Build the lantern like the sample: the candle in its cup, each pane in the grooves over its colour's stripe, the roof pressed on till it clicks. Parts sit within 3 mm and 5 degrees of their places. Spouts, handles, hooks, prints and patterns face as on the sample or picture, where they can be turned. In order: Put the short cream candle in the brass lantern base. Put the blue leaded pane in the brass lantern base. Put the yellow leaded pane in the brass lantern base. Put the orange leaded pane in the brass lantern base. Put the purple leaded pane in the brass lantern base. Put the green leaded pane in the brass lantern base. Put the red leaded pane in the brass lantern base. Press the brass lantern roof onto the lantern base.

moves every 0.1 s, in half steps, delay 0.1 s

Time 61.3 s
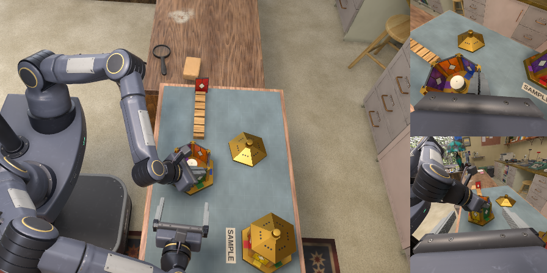C558 R499723336509527596600500490110e424673288 L512748371565568535548500412002e452687419

L499508496
hold
hold
L499504498500500500513
hold
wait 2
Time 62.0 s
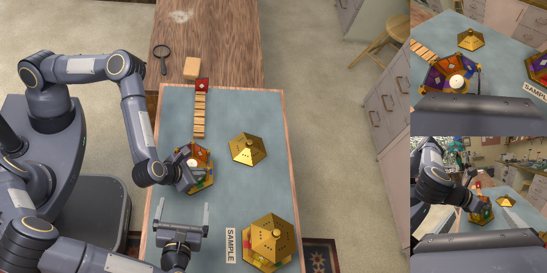C558 R499723336509527596600500490110e424673288 L512749371565568535548500412002e452688418

hold
hold
L499490496
L499474496
L500454506500502500506
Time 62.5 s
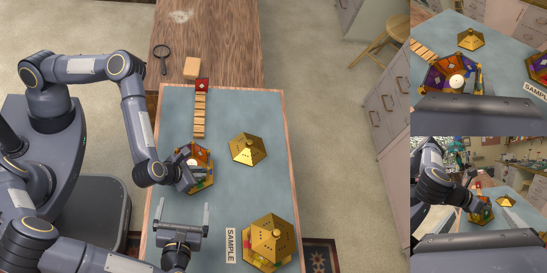C558 R499723336509527596600500490110e424673288 L512749371565568535548500412015e452688418

L499436523500508500500
L501444552500512500500
L501472584500512500500
L501496605500512500500
L500504609500512500500e482468639
